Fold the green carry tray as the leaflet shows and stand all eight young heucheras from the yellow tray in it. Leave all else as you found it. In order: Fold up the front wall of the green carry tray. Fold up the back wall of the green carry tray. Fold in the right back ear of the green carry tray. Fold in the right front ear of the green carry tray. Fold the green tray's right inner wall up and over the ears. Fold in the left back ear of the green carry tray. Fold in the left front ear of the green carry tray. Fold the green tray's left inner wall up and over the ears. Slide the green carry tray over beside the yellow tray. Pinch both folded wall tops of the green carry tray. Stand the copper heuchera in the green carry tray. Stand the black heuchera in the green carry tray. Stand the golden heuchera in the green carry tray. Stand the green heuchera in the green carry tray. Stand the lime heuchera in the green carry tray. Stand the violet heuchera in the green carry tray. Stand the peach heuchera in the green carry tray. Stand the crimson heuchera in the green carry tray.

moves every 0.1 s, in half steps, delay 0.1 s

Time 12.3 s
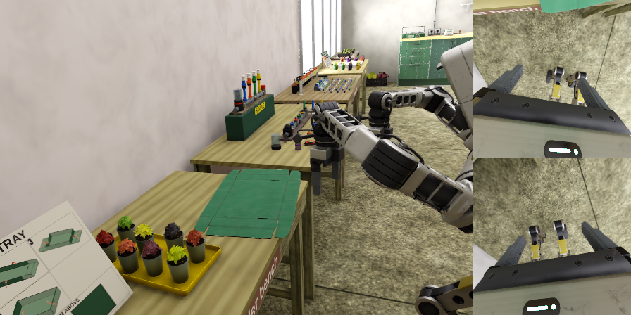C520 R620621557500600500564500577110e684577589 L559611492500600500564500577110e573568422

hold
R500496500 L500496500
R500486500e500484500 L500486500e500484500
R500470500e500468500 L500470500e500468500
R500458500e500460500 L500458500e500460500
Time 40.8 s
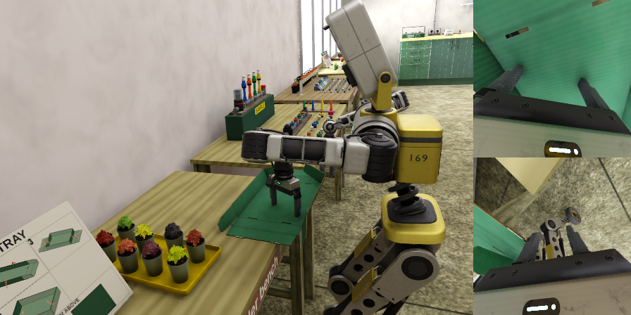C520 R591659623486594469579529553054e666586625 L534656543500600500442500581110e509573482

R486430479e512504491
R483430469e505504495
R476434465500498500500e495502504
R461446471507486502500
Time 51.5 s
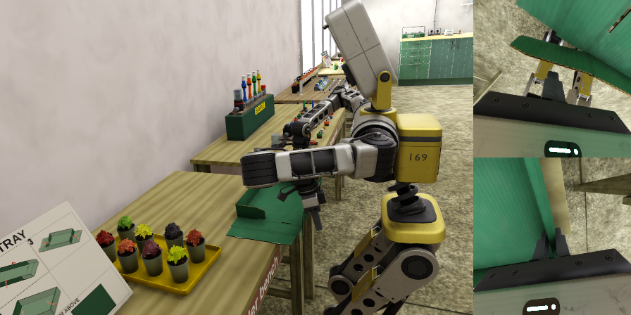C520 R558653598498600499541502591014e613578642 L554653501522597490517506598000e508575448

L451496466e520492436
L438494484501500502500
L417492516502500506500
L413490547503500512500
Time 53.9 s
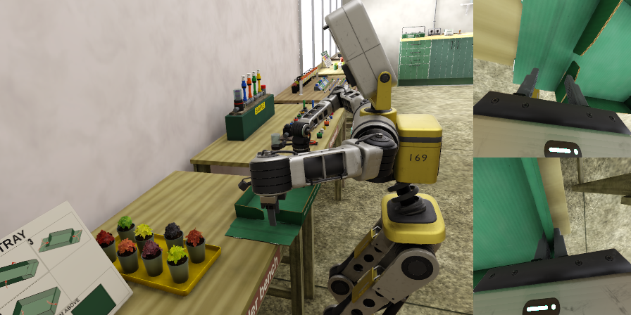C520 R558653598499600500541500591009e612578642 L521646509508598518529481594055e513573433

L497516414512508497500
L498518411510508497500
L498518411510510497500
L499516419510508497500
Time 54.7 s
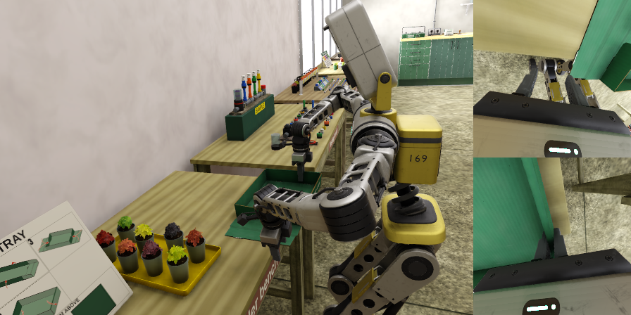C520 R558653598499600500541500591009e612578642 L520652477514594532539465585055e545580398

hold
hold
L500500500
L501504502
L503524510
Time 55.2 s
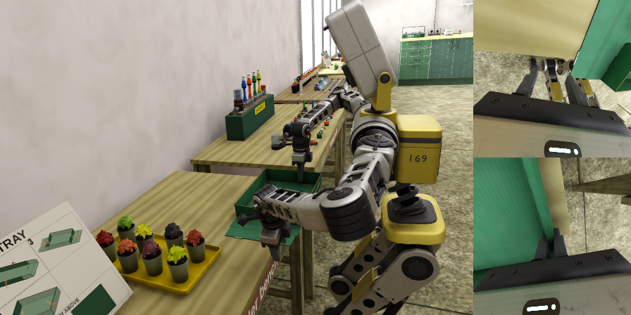C520 R558653598499600500541500591009e612578642 L520652477514594531539466586055e545580398

L505548519
L506558523
L508554523e463504525
L508530523
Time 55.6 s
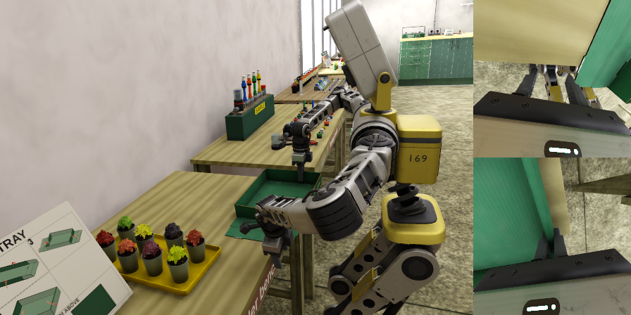C520 R558653598499600500541500591009e612578642 L522663480514594531539466586055e539581402

L508504521
L506474513
L502448508
L506434515
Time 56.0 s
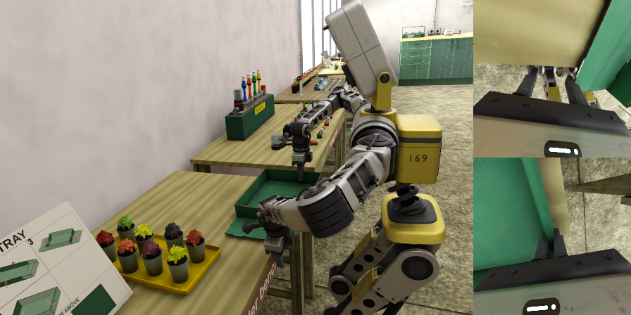C520 R558653598499600501541500591009e612578642 L523661483514594531539466586055e536581404

L510428522
L513428534
L514434542
L503444549494500502500e456470537
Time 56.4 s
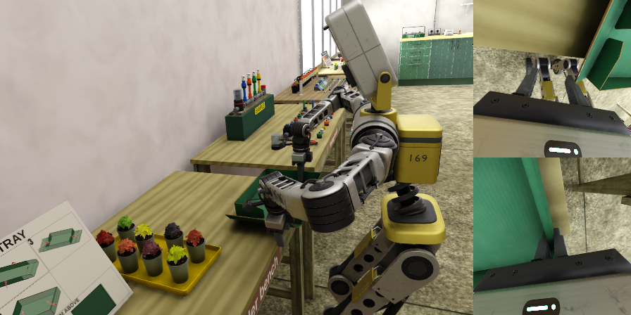C520 R558653598499600500541500591009e612578642 L525646488514594531539466586055e537578403

L490454553488500503500
L479464558487500506500
L475470559485498506500
L475476561485498506500
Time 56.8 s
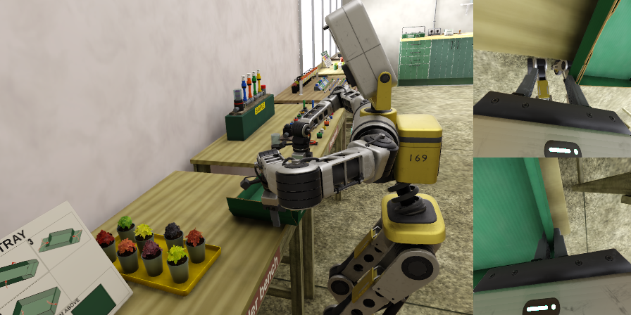C520 R558653598499600500543500591009e612578642 L523637500511597523540475588055e525572415

L480482562489500505500
L494490560495500504500
L509500554e476486556
L515512548
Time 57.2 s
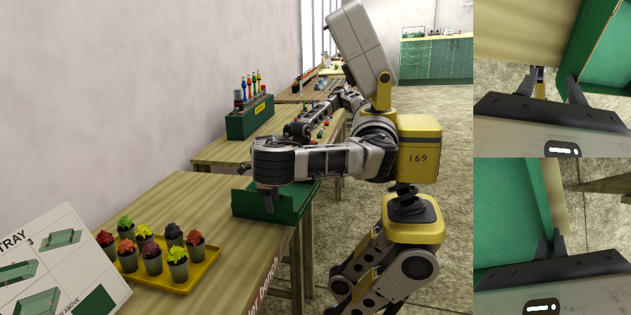C520 R558653598499600501543500590009e612578642 L521634513508598516541483590055e515566432

L516520541
L514528536
L511532532
L507536527
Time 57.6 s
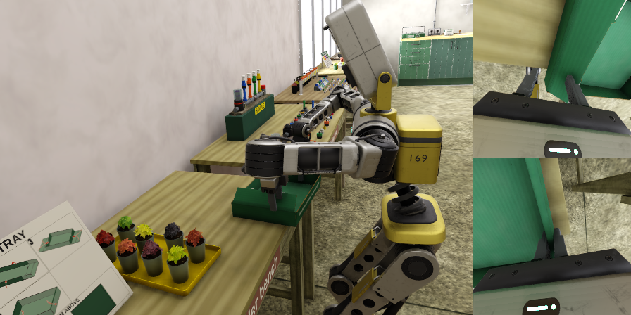C520 R558653598499600501543500590009e612578642 L524638521508598516541482590055e511566442

L506534523
L504532515
L502530508500500500490
L502528506495500504500
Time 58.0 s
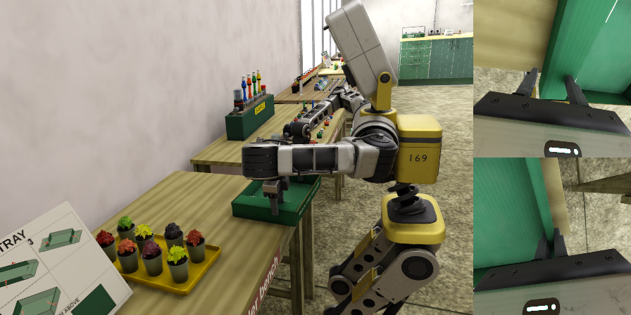C520 R558653598499600501543500590009e612578642 L526644525507598516540482590055e509569448

L502528506489500505488
L500532500485500506500e494498539
L499534496483500507494
L498538494483500505500
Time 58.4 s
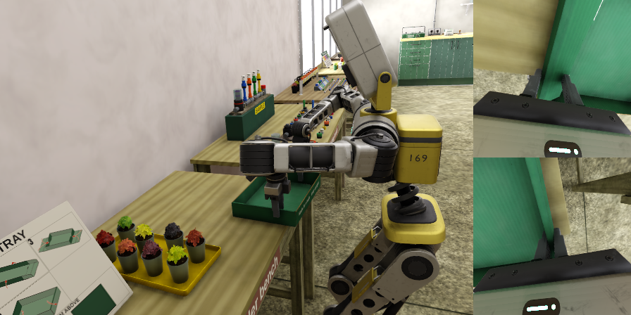C520 R558653598499600501543500591009e612578642 L526649525503600509541491591036e508570454

R504518501499498496511 L498540494487500504497
R502518499503496495500 L498534492490500503500
R494512502507496496508 L498522494494500502496
R497498505507498496500 L496508485490500503500
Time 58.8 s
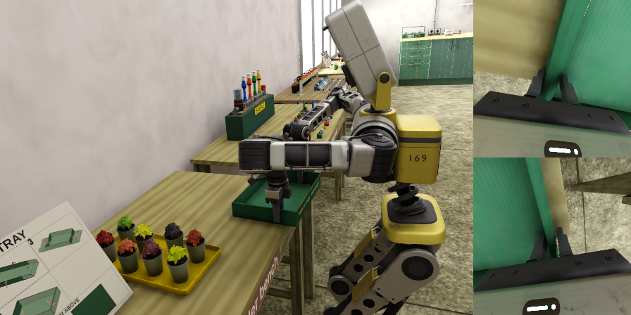C520 R558655598500600502541498591028e611579642 L525654525500600500541500591028e507571461

R503496512507500496500 L491504474487498504500
R510498520509500495500 L487500468487498506500
R513496525509500495500 L487498466487500506500
R515496531 L484500463
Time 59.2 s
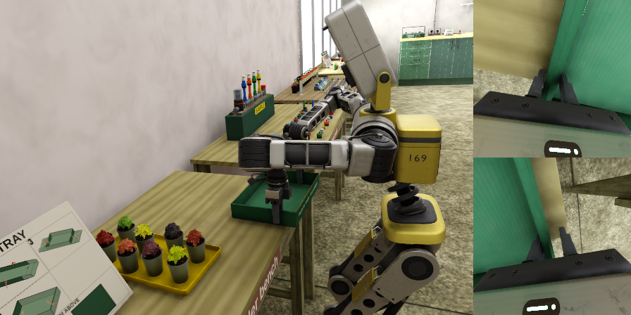C520 R558654599502600507541493591030e608578642 L525654522497600496541505591030e507570461

R516500535 L483504461
R512504530 L485504467
L486506473
R510512522 L486514473
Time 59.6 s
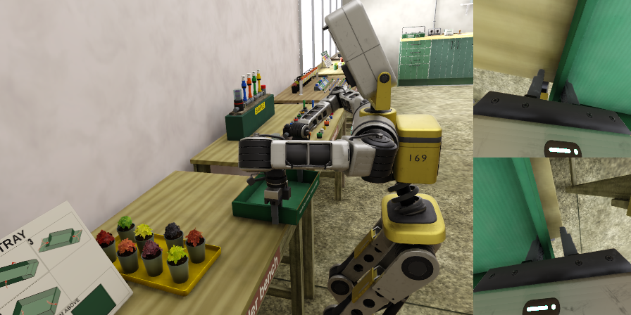C520 R559654601502600506541494591031e612578642 L524653520497600496542505591031e507570459

R510520522 L488522472
R510524522 L488524472
R511526524 L488526472
R513526523 L488526472
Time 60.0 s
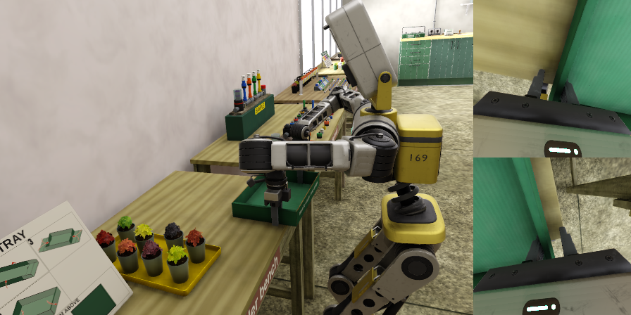C520 R559655601501600505541494591030e611579642 L524655520497600497542505591030e507571459

L488526472
hold
hold
hold
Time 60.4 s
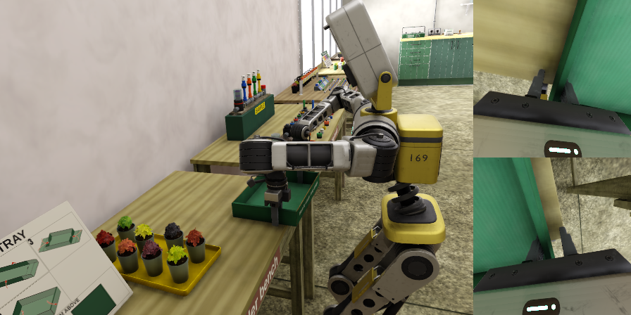C520 R559655601501600505541495591030e612579642 L524655520497600497542504591030e507571459

hold
hold
R509518516 L492518479
R501512510 L489512484
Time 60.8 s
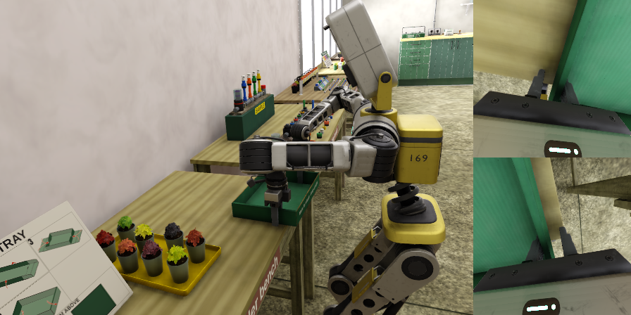C520 R559655601501600505541495591030e612579642 L524655520497600497542504591030e507571459

R479510506e455492494 L470512481486496502500e500496506
R453510503 L444510478e500496494
R440508500 L431510475e501498481
R461508502 L450512478
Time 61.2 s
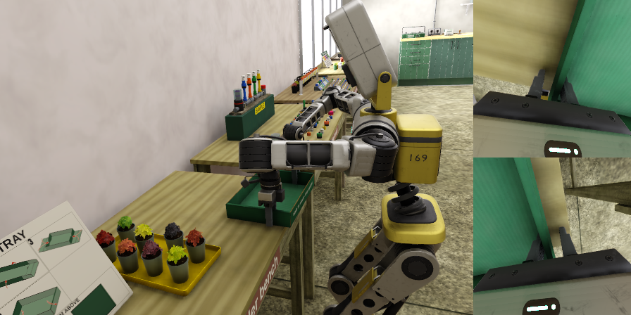C520 R552655600503600507541492591028e603578641 L517655520496600493541508591029e507570459

R489508507
hold
R500500500500500500500 L500500500500500500500
hold
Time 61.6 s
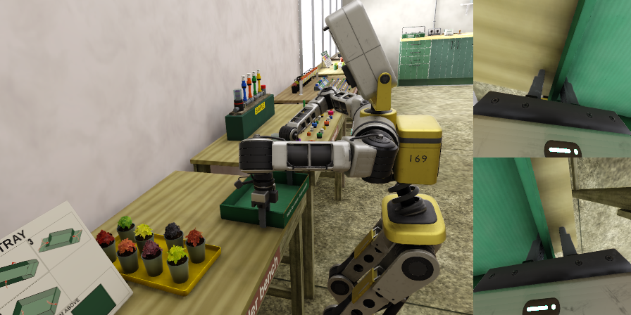C520 R548655599503600507541492591028e598578640 L513655519496600494541507591028e508570457

hold
L499502496
hold
R499502502 L496502495
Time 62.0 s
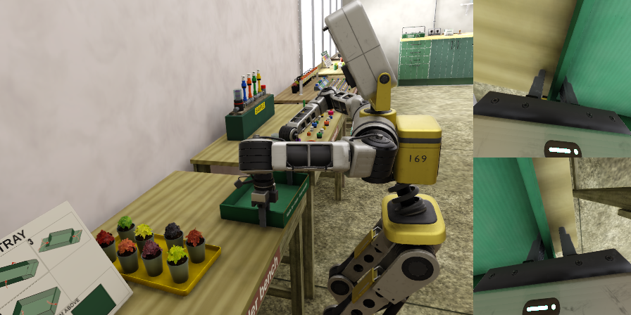C520 R548655599503600507541492591028e598578640 L513655519496600494541507591028e508570457

R489504505504500499500 L482506486496498501500
R472506505505500496500 L460512476492498502500
R451508503 L438512471492498500500
R432506500 L421510470
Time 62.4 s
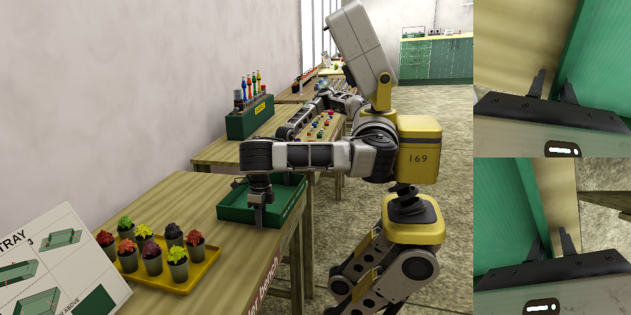C520 R541656598504600508540491591029e592578637 L506655518496600492541509591029e508571456

R425504500 L412508468
R423504498506498498500 L411506471e500504494
R421504499 L411506471495496504500e500502500
R423504498 L411506471
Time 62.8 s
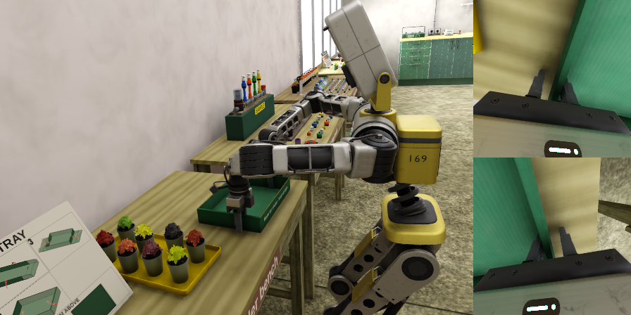C520 R523656595504600508540491591029e577579630 L489655515497600492540508591029e508572455

R423504500 L411506471
R423504500 L413506472494498502500
R428504501 L420506472
R436504501504498499500 L429506474
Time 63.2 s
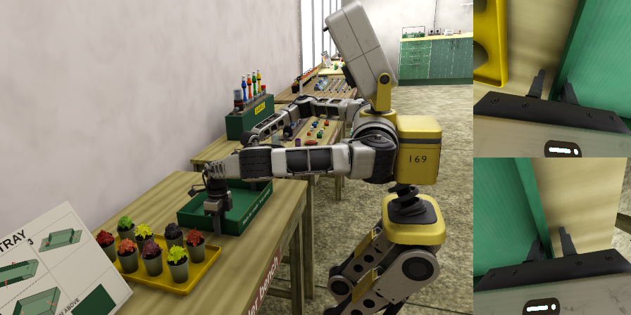C520 R506656592504600508539491591029e565581620 L471655512497600492540508591029e507576458

R457502495500498500500 L457504487498498501500
R480498489498500501500 L488502503502498499500
R492476488495500504500 L503478510504498499500
R495446491493500504500e509468510 L502446508506498498500e503468489
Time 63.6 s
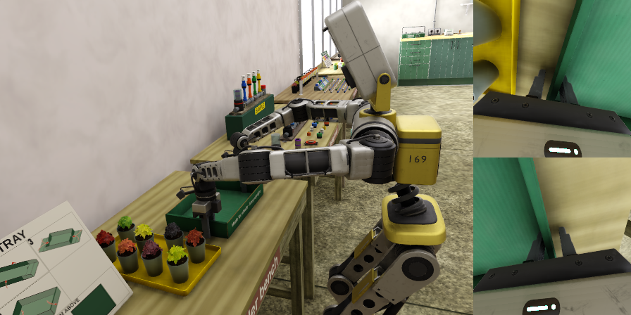C520 R500655590504600507539493592028e561582616 L467655512498600493539507592028e507578459

R497430497493500504500 L501430502508500498500
R499432496493500504472 L502434501507500496472
R499454496494500502500 L501454502505500496500
R499478498 L501478502
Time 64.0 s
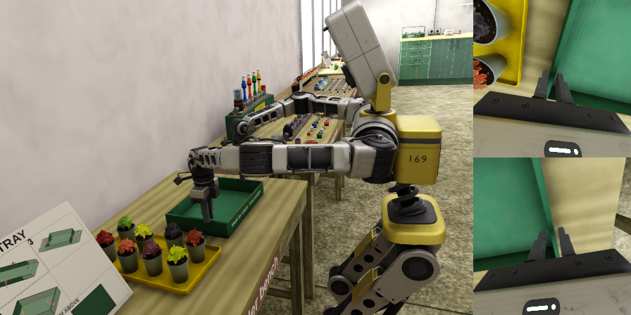C520 R499641589500600501539499592010e564576618 L467641513500600499539501592001e508571456

R498494499 L501496502
R498502499 L501502502
R499514498 L501512502
R499524498 L501524502
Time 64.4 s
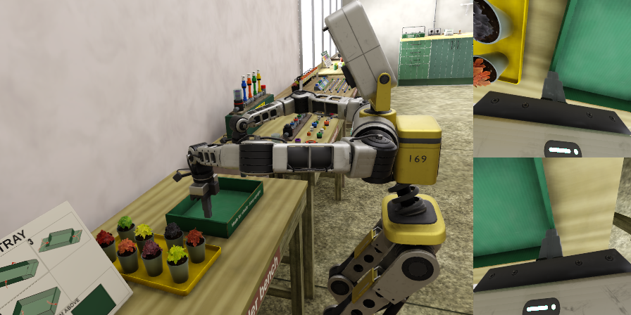C520 R499640589501600500539499592000e564575618 L467640513500600499539501592000e508571456

R500528500 L500528500
R500528500 L500526500
R500526500 L500528500
R501530502 L499532498
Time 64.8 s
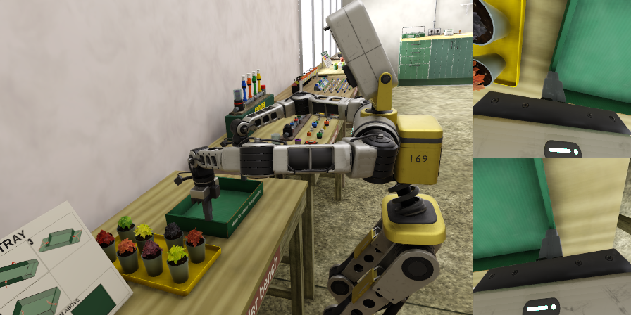C520 R499643588499600501539500592000e563576618 L467643513499600500539500592000e507572456

R502532501
hold
R502520501 L499522498
R502506501 L499508498
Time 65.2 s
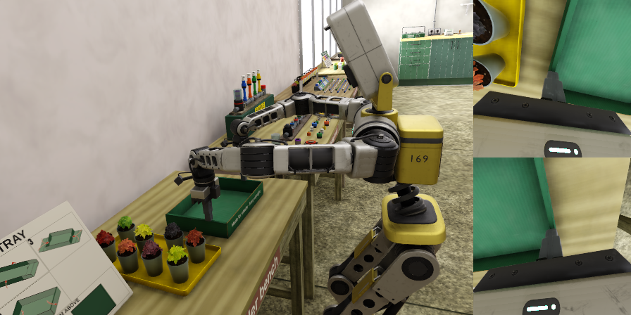C520 R499643588499600501539500592000e563577618 L467643514499600500539500592000e507572456

R502482501499500498500 L499484498e502482499
R500456500500500500540 L499458498500500500540
R500432500500500500540 L500430500501500502540
R502424501500500500534 L499424498500500500540
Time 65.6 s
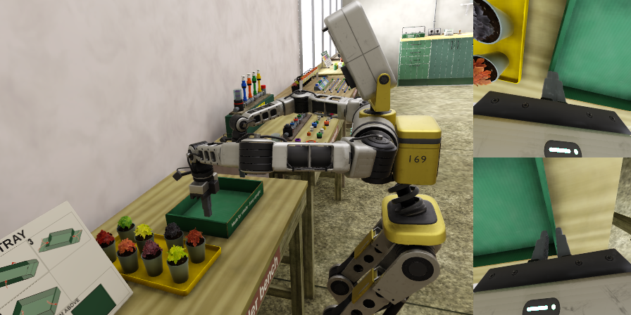C520 R499636589500600501539499592031e564574618 L467636513500600499539501592013e508569456

R501448502 L499448498499500498540
R501480502 L499482498500500500538
hold
L500500500
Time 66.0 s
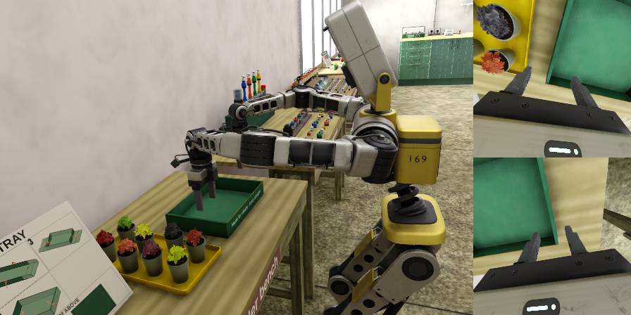C520 R499627589500600500539499592050e565569619 L467628513500600499539501592078e509565455

R500502500
hold
hold
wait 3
R502500499 L498502501
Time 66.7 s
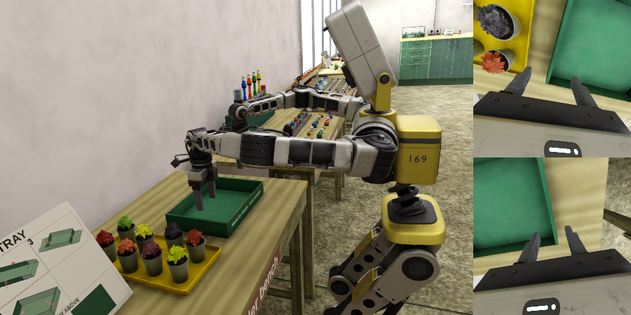C520 R499627589500600500539499592050e565570619 L467627513500600499539501592078e509565455

hold
hold
R500500500
B501500494
B504500482
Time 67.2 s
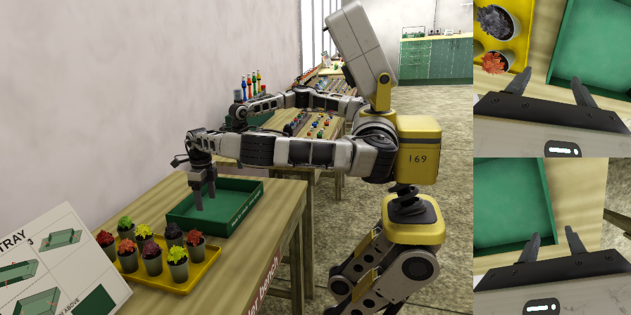C520 R500627589500600501539499592050e565569619 L467628513500600499539501592078e508565456

B508500468
L499500504 B511500455
R501502502 B514499444
B516499436
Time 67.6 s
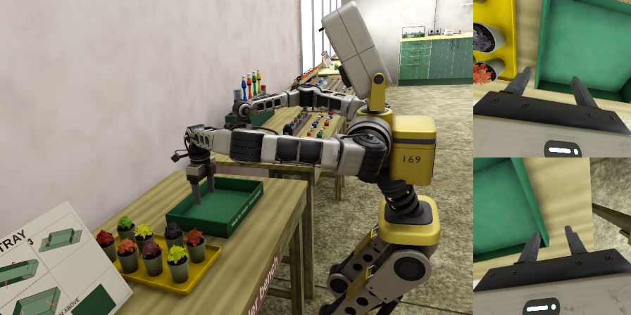C520 R504627600500600501547499588050e572569624 L465627527500600500547501588078e501565466

R501500504 B517499431
B517499429
L501500502 B516499431
L501500502 B515499436
